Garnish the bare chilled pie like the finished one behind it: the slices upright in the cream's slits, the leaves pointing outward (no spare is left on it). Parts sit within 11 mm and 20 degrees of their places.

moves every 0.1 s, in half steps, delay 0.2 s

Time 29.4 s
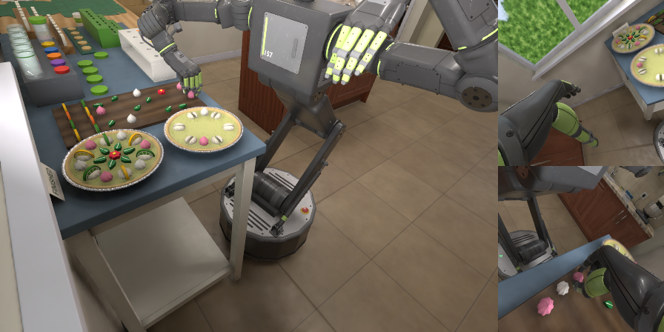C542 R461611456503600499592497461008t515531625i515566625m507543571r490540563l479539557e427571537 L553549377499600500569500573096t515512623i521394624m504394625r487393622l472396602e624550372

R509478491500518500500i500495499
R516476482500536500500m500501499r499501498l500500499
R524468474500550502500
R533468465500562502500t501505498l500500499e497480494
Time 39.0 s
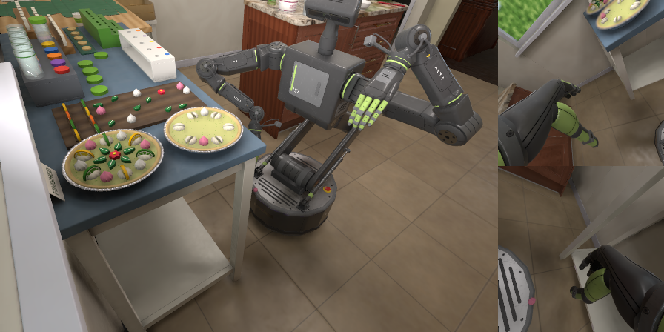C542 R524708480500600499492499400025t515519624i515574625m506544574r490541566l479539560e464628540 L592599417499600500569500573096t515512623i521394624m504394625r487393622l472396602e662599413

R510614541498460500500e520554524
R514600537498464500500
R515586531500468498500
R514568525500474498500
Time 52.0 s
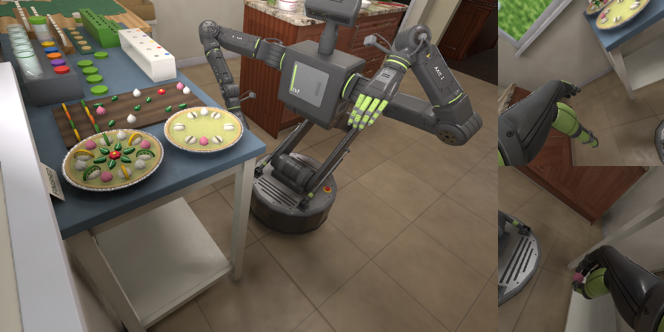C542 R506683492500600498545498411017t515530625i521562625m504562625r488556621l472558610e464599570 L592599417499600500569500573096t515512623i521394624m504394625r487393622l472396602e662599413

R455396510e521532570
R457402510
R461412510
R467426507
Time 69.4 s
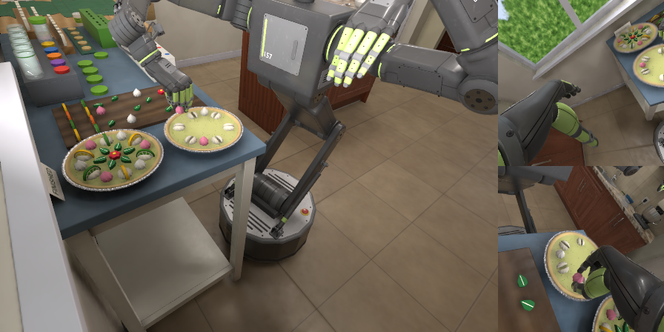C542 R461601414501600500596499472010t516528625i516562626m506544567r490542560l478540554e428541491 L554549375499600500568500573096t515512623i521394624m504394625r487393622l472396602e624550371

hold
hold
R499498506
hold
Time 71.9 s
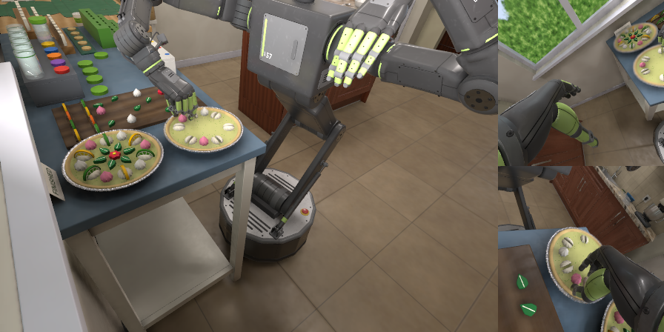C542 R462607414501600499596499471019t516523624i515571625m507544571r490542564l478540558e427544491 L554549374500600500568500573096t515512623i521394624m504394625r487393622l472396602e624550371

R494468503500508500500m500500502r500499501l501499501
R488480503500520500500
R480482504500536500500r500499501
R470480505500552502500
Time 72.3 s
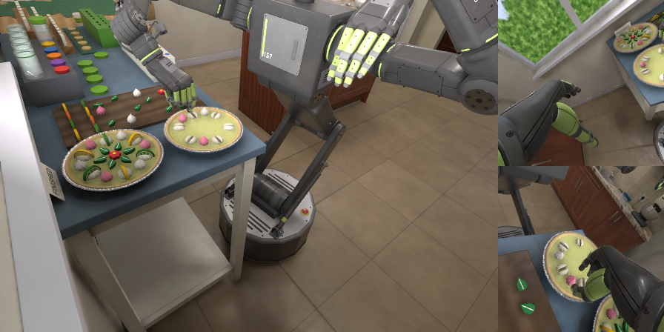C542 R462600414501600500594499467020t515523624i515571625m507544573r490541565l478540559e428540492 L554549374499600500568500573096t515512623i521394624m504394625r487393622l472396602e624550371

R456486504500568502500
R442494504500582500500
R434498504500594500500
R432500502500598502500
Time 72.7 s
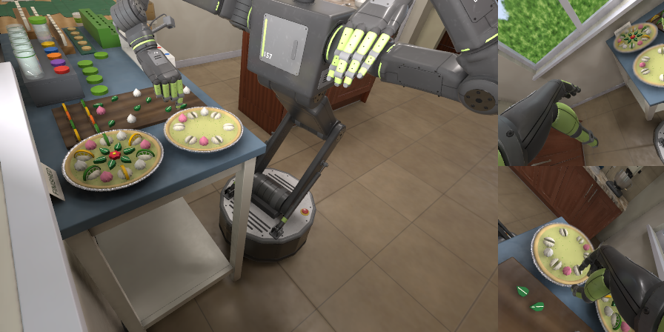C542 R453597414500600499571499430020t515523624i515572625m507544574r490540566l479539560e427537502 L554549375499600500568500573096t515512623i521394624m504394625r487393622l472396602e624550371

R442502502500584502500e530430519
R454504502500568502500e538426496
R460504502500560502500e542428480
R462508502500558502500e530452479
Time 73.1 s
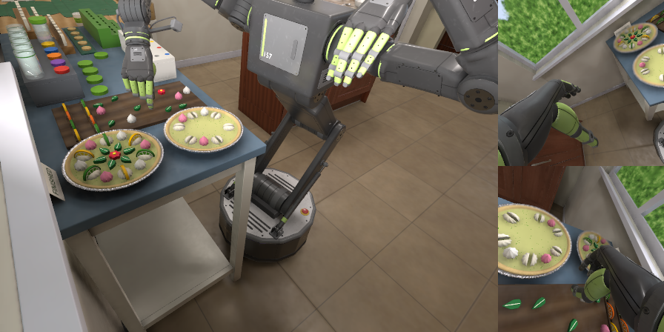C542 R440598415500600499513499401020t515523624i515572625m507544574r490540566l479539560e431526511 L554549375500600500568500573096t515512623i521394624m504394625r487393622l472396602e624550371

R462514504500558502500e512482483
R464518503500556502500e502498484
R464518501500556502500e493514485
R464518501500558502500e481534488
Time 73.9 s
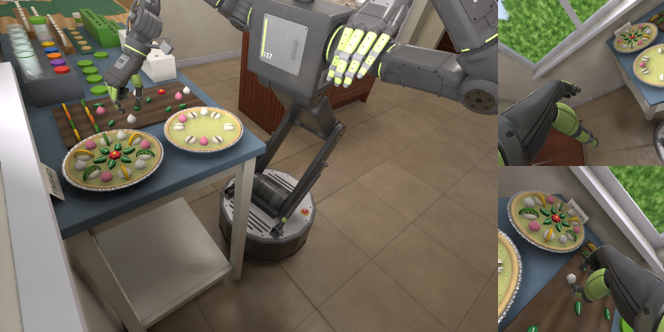C542 R424604415498600499436498423020t515523624i515572625m507544574r490540566l479539560e433522505 L554549375499600500568500573096t515512623i521394624m504394625r487393622l472396602e624550371

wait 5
R502498502
hold
hold
R506504499498500500500
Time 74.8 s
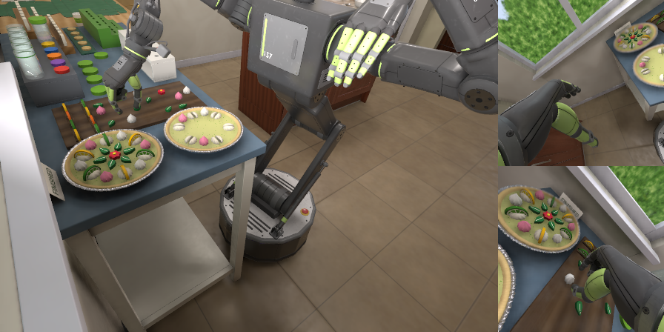C542 R423605415498600500431499427020t515523624i515572625m507544574r490540566l479539560e431526504 L554549375500600500568500573096t515512623i521394624m504394625r487393622l472396602e625549371

R510510497e492518499
R506516497e488526499
R502522502e488526501
R500524502e490526499
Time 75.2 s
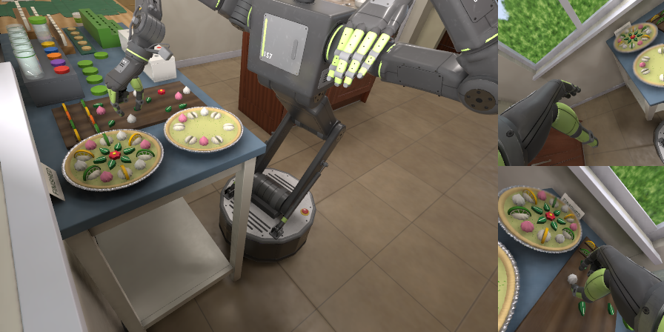C542 R425607415498600499431498427020t515523624i515572625m507544574r490540566l479539560e430527503 L554549375499600500568500573096t515512623i521394624m504394625r487393622l472396602e625550371

R500524502t500504500i500496500e490526499
R500516502e492522499
R500508502i500496500e492516505
Rt500503500i500496500
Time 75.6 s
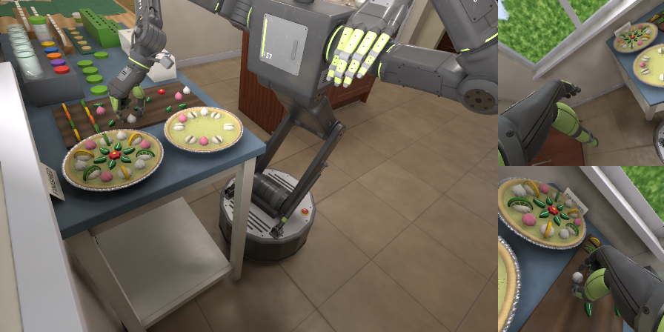C542 R425612414498600499431498427018t515524624i515570625m507544574r490540566l479539560e428533503 L554549375499600500568500573096t515512623i521394624m504394625r487393622l472396602e624550371

Ri500496500
Rt500503500i500496500
Rt500503500i500495500
Rt500503500i500495500
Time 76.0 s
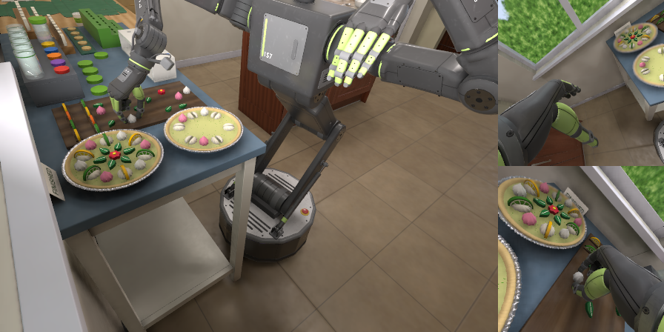C542 R425613414498600499431498427013t515527624i515566625m507544574r490540566l479539560e427535503 L554549375499600500568500573096t515512623i521394624m504394625r487393622l472396602e624550371

R500496504t500504500i500495500
R500486504t500502500i500496499e497506508
R500468502t501505499i501494498m500500498r500500497l500500498e495508515
R502458502m500500497
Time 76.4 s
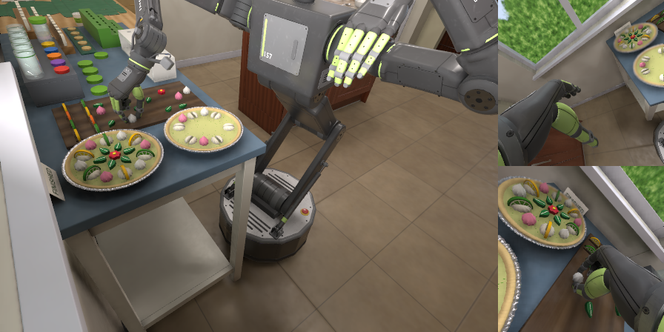C542 R425612415498600499431498428010t515528624i515564626m507544574r490540566l479539560e427535504 L554549374499600500568500573096t515512623i521394624m504394625r487393622l472396602e624550371

R512458497t501508498i501493498r500500497l501500497
R527462489500504500500t500508498i501494499m500500497r500500497
R552456477500508500500m500500497r500500497l501500498
R575452467500510500500e527460443
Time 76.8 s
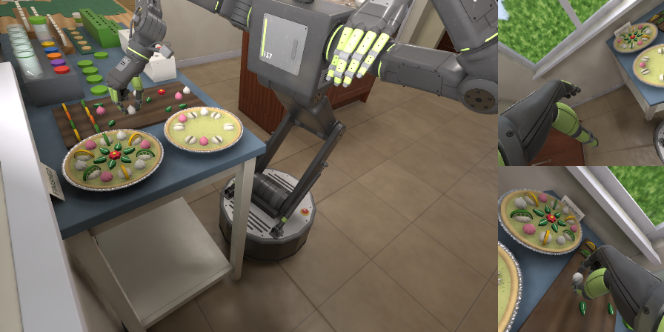C542 R426604414498600499431498428010t515529624i515563625m507544571r490540563l479539557e427535506 L553549375500600500568500573096t515512623i521394624m504394625r487393622l472396602e624550371

R598466456500512502500t501506499i501493498m500500497r500501498l500501498e538460416
R614488449500514502500e546470397
R612504449500514500500e552482395
R598512456500512500500r499501499l500501499e551492407
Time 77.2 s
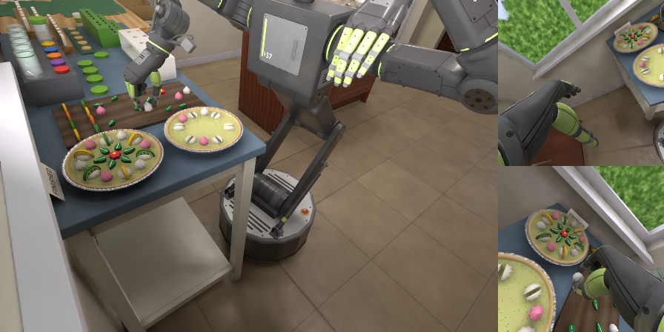C542 R445597405498600499425498434010t515529624i515563626m507544568r490540560l479540555e432527493 L554549375500600500568500573096t515512623i521394624m504394625r487393622l472396602e624550371

R570516471500508500500e540502430
R541518484
R518510494498502498500
hold
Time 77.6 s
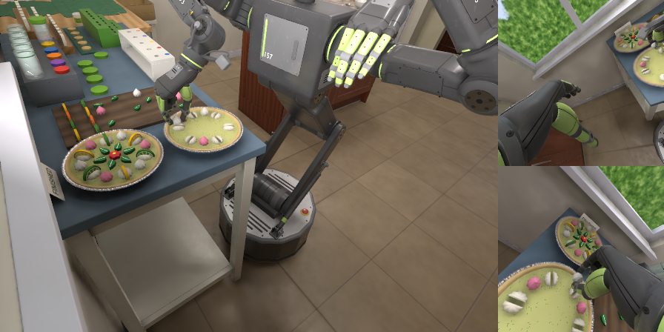C542 R464600396498600499420498440010t515528625i516562626m507544567r490541559l479541554e442525473 L554549374499600500568500573096t515512623i521394624m504394625r487393622l472396602e624549371

hold
R500498502
R500500502
R500510502
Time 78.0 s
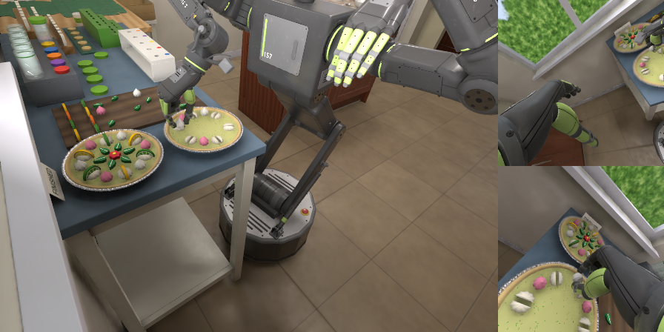C542 R465601395498600499420498441010t515528625i516562626m507544567r490541559l478541554e443526471 L554549375500600500568500573096t515512623i521394624m504394625r487393622l472396602e624549370

R500522502
R502526502
R500524502t500505499i500496499
R500516502t500502500i500499500
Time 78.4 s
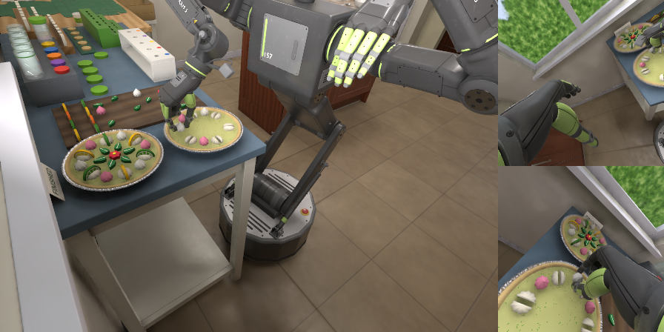C542 R465604395498600499420498440010t515528625i516562626m507544567r490541559l478541554e443527470 L554549374499600500568500573096t515512623i521394624m504394625r487393622l472396602e624549371

R500510502t500499500i500501500
Rt500497500i500503500
Rt500495500i500505500
Rt500495500i500507500m500500502r500500502l500500502
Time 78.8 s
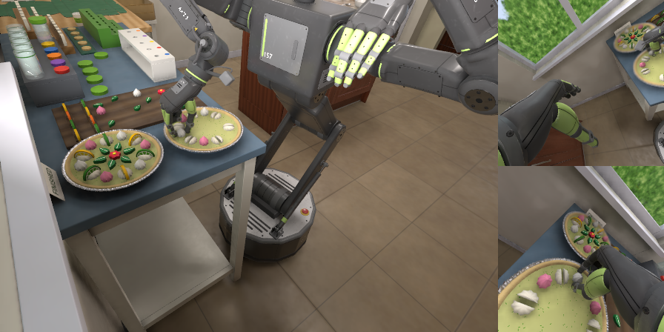C542 R465608395499600499420498440012t515527625i515564626m507544567r490541559l478541554e443530468 L554549374499600500568500573096t515512623i521394624m504394625r487393622l472396602e624549371

Rt500498500i500504500m499501504r500498503
Rr500498504
R500496504m500500502l501498503
R500488504m500500502r500500502l501498503
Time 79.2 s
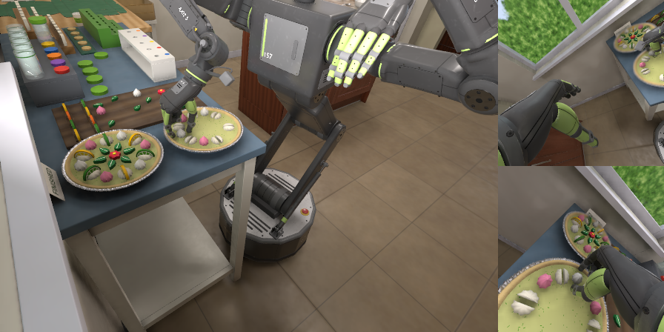C542 R465608395499600499420498440019t515523625i515570626m506544569r490540561l478541555e443530468 L554549375499600500568500573096t515512623i521394624m504394625r487393622l472396602e624549371

R500478502m500500502r500500502
R500466502m500500502l500500502e505480510
R496460504t500499500i500501500m500500502r500501502e505476512
R489464507500506500500e503480512
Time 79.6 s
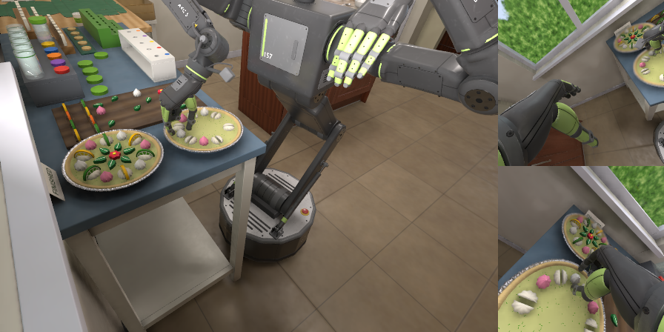C542 R465605395499600499420498440019t515523625i515570626m506544572r490539564l479539558e443529469 L554549374499600500568500573096t515512623i521394624m504394625r487393622l472396602e624549371

R477472512500514500500
R452480523500528500500m500499501
R427484531500540500500
R400490542500552500500e483498530
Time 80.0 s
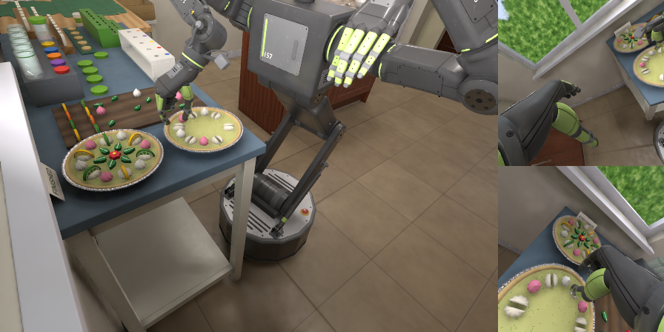C542 R461598397498600499415498447020t515523625i515571626m506544573r490540566l478539559e443525472 L554549375499600500568500573096t515512623i521394624m504394625r487393622l472396602e624549371

R382496551500560502500e479502532
R371498557500566502500e477510530
R365500557502570500500e478516526
R369502555502568500500e482520518
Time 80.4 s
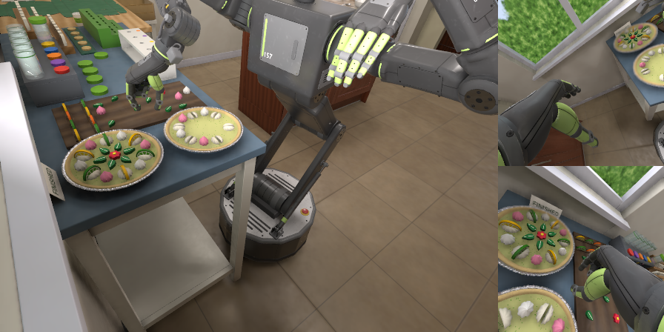C542 R438597406498600499401498485020t515523625i515571626m506543574r490540566l478539559e439525479 L554549375499600500568500573096t515512623i521394624m504394625r487393622l472396602e624549371

R378508552500564502500e485522509
R400524544500556502500
R421538536500546502500
R446534525500532502500
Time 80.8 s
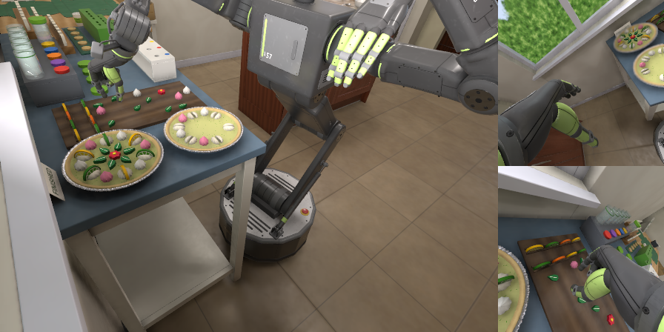C542 R410598418498600500406498535020t515523625i515571626m506543574r490540566l478539559e435529483 L554549374499600500568500573096t515512623i521394624m504394625r487393622l472396602e624550371

R467520515500520502500
R487508509
hold
R500498502
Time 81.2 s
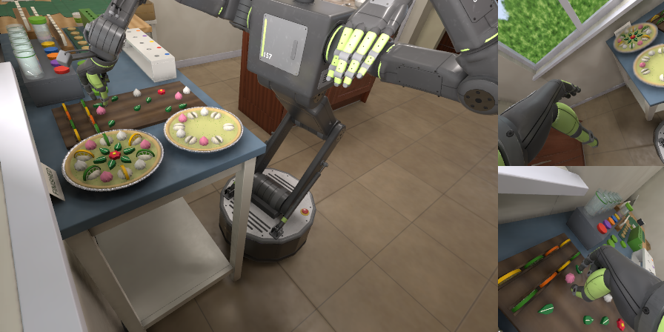C542 R400605423498600501416498555020t515523625i515571626m506543574r490540566l478539559e433536482 L553549375499600500568500573096t515512623i521394624m504394625r487393622l472396602e624550371

R500498500500500500500
R500498502
R500500502
R498514498498500500500
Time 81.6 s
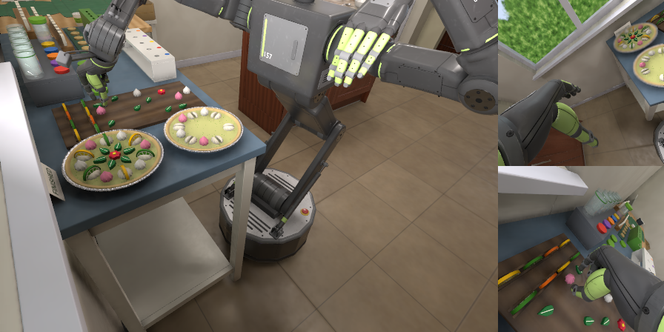C542 R400605423498600501416498555020t515523625i515571626m506543574r490540566l478539559e433536482 L554549375499600500568500573096t515512623i521394624m504394625r487393622l472396602e624550371

R496530496496498500500
R496534498e492528497
R498526500t500506500i500494500e492526499
R500516502e494520499
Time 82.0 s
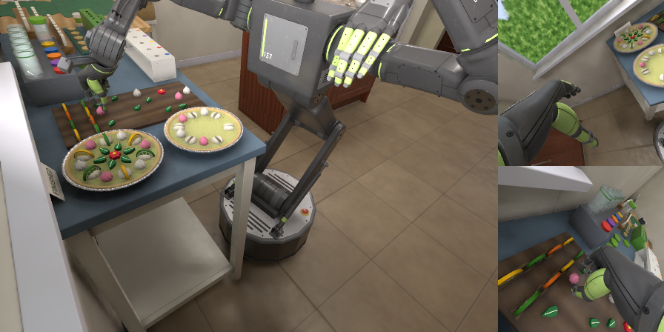C542 R399610422498600500416498554020t515523625i515571626m506543574r490540566l478539559e432538481 L554549374499600500568500573096t515512623i521394624m504394625r487393622l472396602e624550371

R500508504t500506500i500494500e498508498
R500504504t500506500i500493500
Ri500493500
Rt500503499i500495499
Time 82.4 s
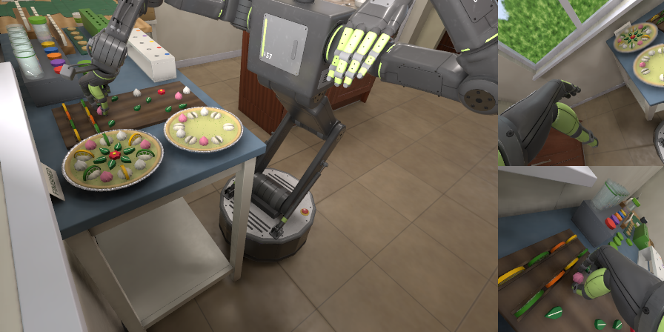C542 R399613421498600499416499554012t515527625i516565626m506543574r490540566l478539559e431542481 L554549375499600500568500573096t515512623i521394624m504394625r487393622l472396602e625550371

Rt500505498i501494498r500500499
R498502504t500507498i501494498m500500497r500500497l500500497
R500494504t501509498i501493498l501500497
R500484504i501494498m500500497r500500497
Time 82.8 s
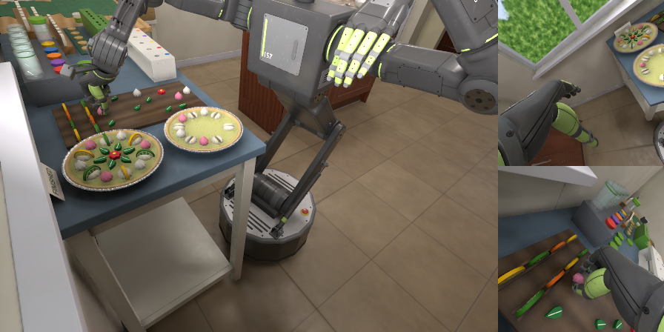C542 R399613421498600499416499554010t515528625i516562626m506543574r490540566l478539559e431542481 L554549375499600500568500573096t515512623i521394624m504394625r487393622l472396602e624550371

R500468502t501507499i501495499m500500497r500500497l501501498
R502458502m500500497
R508462503500496500500r500501498l500501498
R518470502500492500500i500494498l500500499
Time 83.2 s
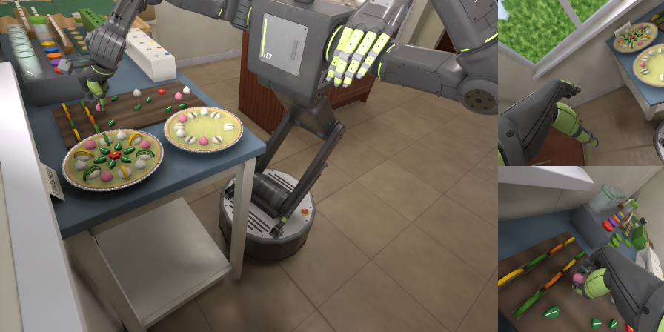C542 R399608421498600500416499554009t515529625i516563626m506543570r490540562l479540556e431540482 L553549374500600500568500573096t515512623i521394624m504394625r487393622l472396602e624550371

R536466501500484500500
R554456501500474500500
R582462500500466500500e508460521
R606478500500460500500
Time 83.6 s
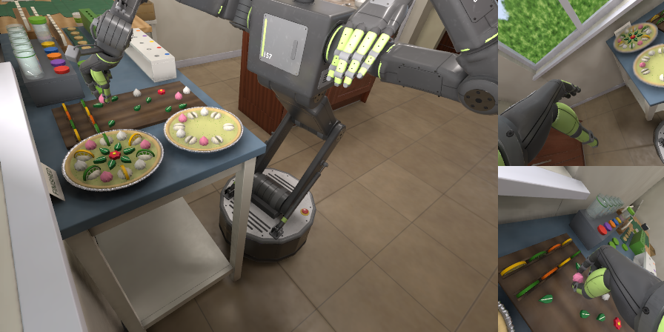C542 R405601421498600499411498546009t515529625i515563626m507543568r490541561l479540555e432536484 L554549374500600500568500573096t515512623i521394624m504394625r487393622l472396602e624550371

R628490498502454500500
R640496497502450500500
R650498496500448498500e520474480
R654498497500446498500e529472467
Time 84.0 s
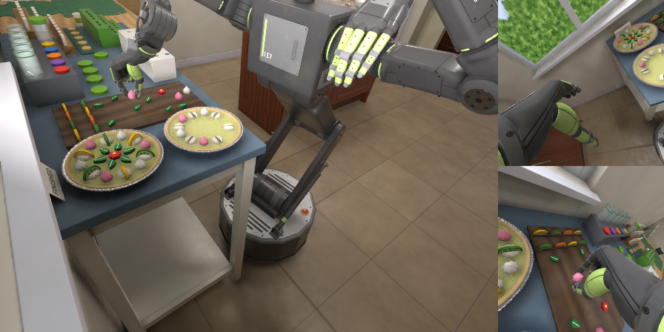C542 R430597420497600499401497515009t515529625i515563626m507543568r490541561l479540555e433529488 L554549375499600500568500573096t515512623i521394624m504394625r487393622l472396602e624550371

R652498498500446498500t500507498e534476457
R646500496502448498500i501493498m500501499
R634498497502452498500r500501499
R620500499500456498500t500507498m500501498l500500499
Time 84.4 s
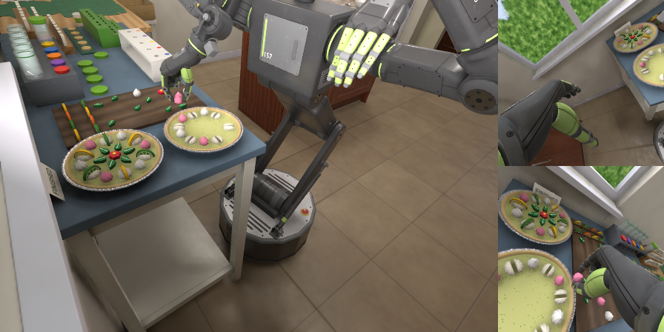C542 R463597419497600499403497475009t515529625i515563626m507543568r490541561l479540555e439523481 L554549374499600500568500573096t515512623i521394624m504394625r487393622l472396602e624550371

R600508498500464498500
R578518499500470498500e536500456
R552518499500480498500i501494499
R528514499500488500500t501506499m500499501
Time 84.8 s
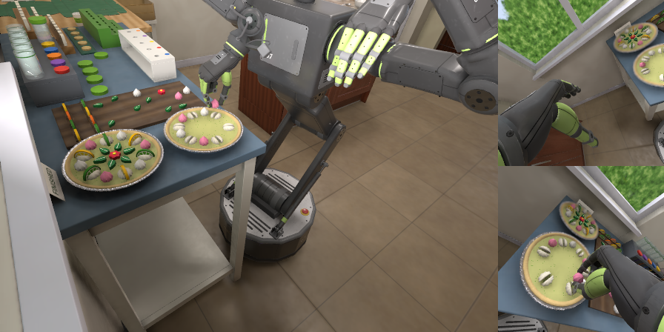C542 R488598418498600499415497447010t515529624i515562626m507545567r490542560l478540554e448521469 L554549375499600500568500573096t515512623i521394624m504394625r487393622l472396602e624549371

R512506501500494498500l501500501
hold
Rr500500501
R500500502
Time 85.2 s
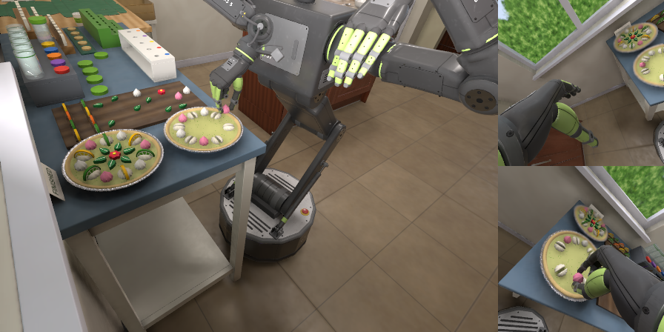C542 R494601417498600499420498440009t515529625i515563626m507544567r490542560l479540554e452522464 L554549375499600500568500573096t515512623i521394624m504394625r487393622l472396602e624549371

R500502502
R502510500
R502520500
R502526500
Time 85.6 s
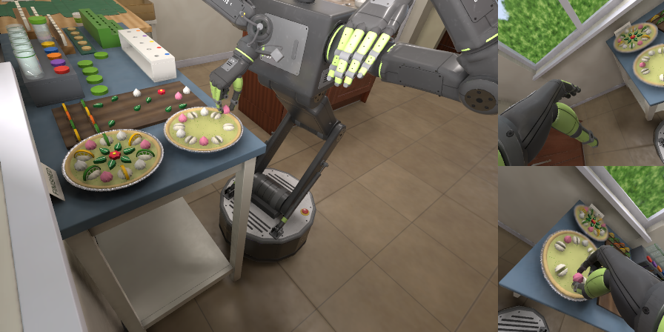C542 R494602417499600499420498440009t515529625i515563626m507544567r490542561l479540555e452522464 L554549375499600500568500573096t515512623i521394624m504394625r487393622l472396602e624549371

R500524502t500505499i500495499
R498516502t500502500i500498500
R498508504t500499500i500501500
Rt500497500i500503500
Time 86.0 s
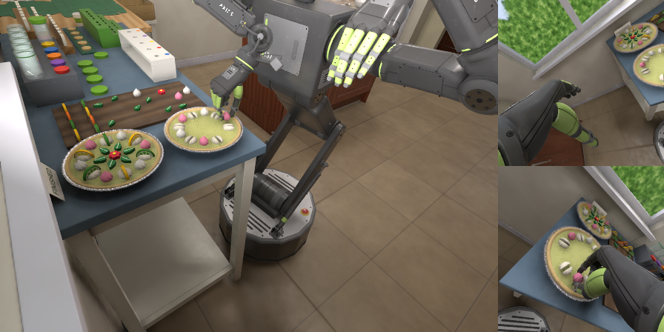C542 R495607417499600499420498440010t515529625i515563626m507544567r490542561l479540555e452525461 L554549374499600500568500573096t515512623i521394624m504394625r487393622l472396602e624549371

R500500502t500495500i500505500
Rt500493499i500508499m500500502r500500502l500500502
Rt500497499i500505499m500501503l500499503
Ri500502499m500501504l500498503
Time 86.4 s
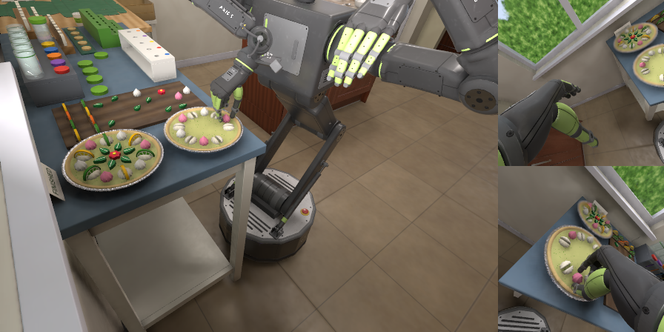C542 R495608417499600499420498440015t515525625i515567626m507544567r490542561l479540555e452526460 L554549375499600500568500573096t515512623i521394624m504394625r487393622l472396602e624549371

R498496502t500501500r500500502l500499503
R498488502
R500478502m500500502r500500502
R500468502
